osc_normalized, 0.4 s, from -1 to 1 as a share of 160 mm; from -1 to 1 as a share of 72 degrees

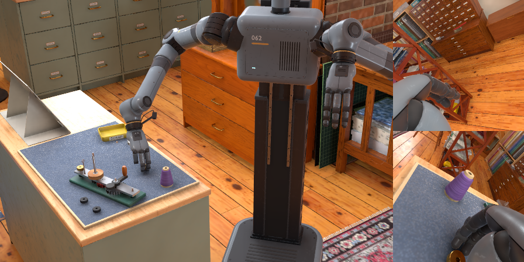R 288 -469 29, 0 1 -100, 86 51 1, 33, tips 17 23 123, 26 71 124, 6 72 124, -13 41 63. L 564 218 442, 0 1 -100, -100 1 0, 96, tips 17 13 122, 29 -106 123, 6 -107 125, -18 -107 121. Base. Camera 1977 253 1094, -85 -26 -45, -27 96 -3

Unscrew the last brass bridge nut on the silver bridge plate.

[0.002, 0.002, 0.047, 0.000, 0.000, 0.000, 0.32, 0.000, 0.000, 0.000, 0.000, 0.000, 0.000, 0.000, 0.000, 0.000, 0.000, -0.001, 0.007, 0.000, 0.000, 0.000, 0.000, 0.000, 0.000, -1.00, 0.000, 0.000, 0.000, 0.000, 0.000, 0.000, 0.000, 0.000, 0.000, 0.000, 0.000, 0.000, 0.000, 0.000, 0.000]
